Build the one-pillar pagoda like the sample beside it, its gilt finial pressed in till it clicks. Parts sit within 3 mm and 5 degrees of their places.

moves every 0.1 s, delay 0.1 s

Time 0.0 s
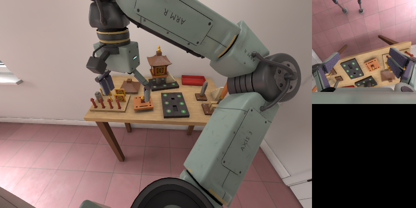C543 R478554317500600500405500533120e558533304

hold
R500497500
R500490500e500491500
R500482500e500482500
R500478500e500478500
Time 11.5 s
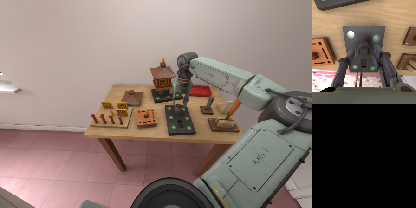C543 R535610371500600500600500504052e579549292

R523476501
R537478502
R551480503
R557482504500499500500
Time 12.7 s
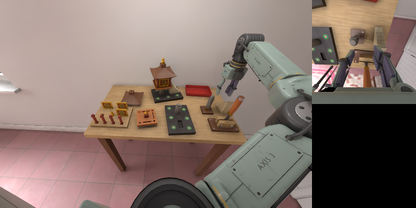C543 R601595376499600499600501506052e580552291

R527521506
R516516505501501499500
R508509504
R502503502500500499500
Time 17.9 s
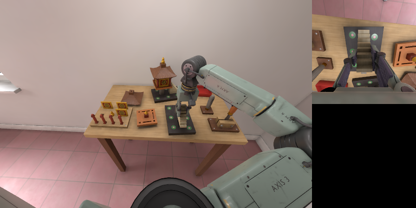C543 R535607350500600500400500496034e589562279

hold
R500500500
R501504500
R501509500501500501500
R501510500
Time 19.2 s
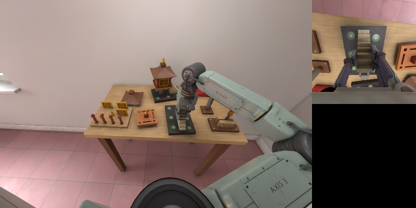C543 R536613350498600501400498496034e590566278

R500506500
hold
hold
hold
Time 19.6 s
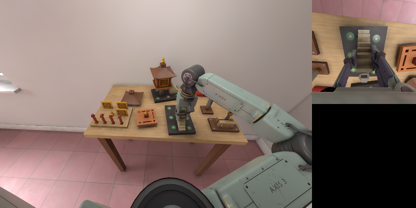C543 R536615350498600501400498496034e590567278

R500500500500500500512
hold
hold
hold
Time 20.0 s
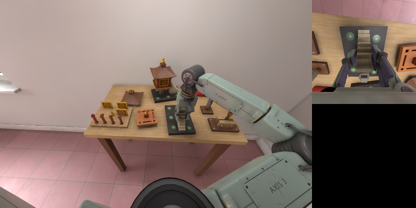C543 R536615350498600501400498496046e590567278

hold
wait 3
R500490500500500499500
R500479500499500498500
R500470500
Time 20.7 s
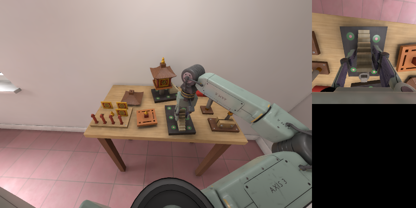C543 R536612350499600501400499496046e589564278

R498467501500502500497
R490474502500509500500
R479484504500518500500
R467495507500527500500
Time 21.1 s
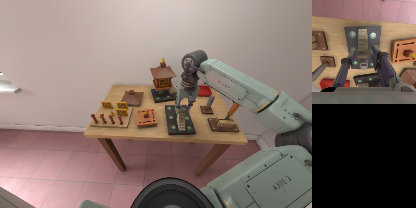C543 R533600351500600500400500506043e586556282

R458503508500534500500
R452508509500539500500
R448510510500543500500
R449511510500544500500
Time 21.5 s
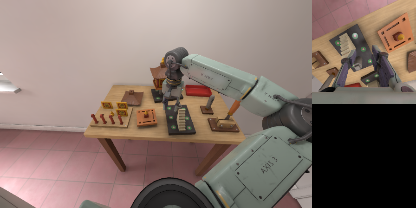C543 R516601354501600500413500549043e580550290

R449512509500544501500e473499535
R455511508501538501500e476504531
R463511508501532501500e479507526
R471509506501525501500e483511522
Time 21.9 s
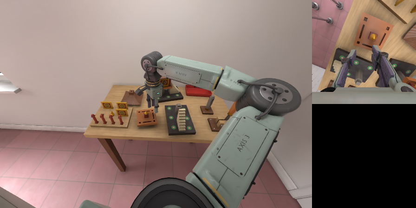C543 R493607358501600500463500593043e565549308

R481507503500517501500e489509514
R491504502500508500500e494502506
R497501501e498501502
hold
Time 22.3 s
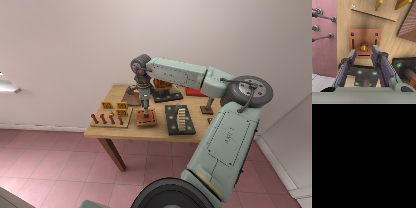C543 R486609360501600500484500599043e562551312

R500500500500500501500
R500501500
R500507500
R500514500
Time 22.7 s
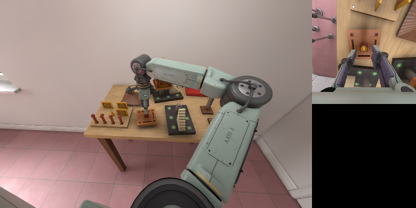C543 R486609360500600500484500599043e562551312

R500521500
R500525500
R500523500
R500516499
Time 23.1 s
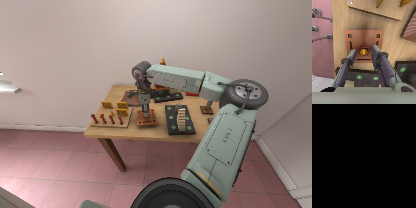C543 R486619360500600499484501599043e563556313

R500508500
hold
hold
R500500500500500500474
